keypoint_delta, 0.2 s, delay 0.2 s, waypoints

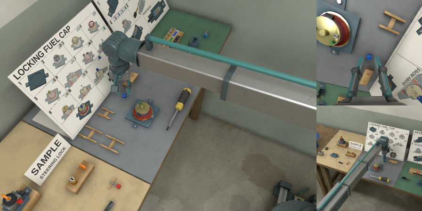R -131 787 633, 0 100 0, -100 0 6, 27. Base. Camera 828, 1 81 58, 100 -1 0

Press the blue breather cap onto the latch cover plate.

R501520501500501498500501498 B500501500
